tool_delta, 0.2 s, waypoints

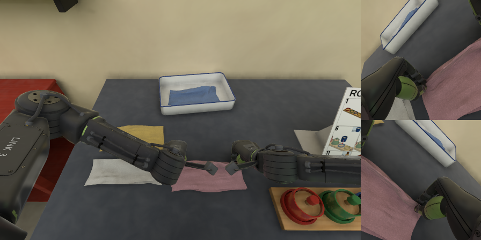R 194 551 264, -1 100 0, -14 0 99, 0, tips 14 37 125, 19 51 126, 4 50 125, -13 47 122, -28 49 109. L -2 551 263, 0 100 0, -12 0 -99, 0, tips 15 -40 123, 19 -53 126, 4 -49 125, -13 -47 122, -27 -49 109. Base. Head 0 50. Camera 570, 0 77 64, 100 0 0

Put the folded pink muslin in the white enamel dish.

R500498489500500500500t503523491i500487495m500495497r500500500l500500500 L500503489500500500500t502485494i500516494m501504498r500500500l499499500 B500500500
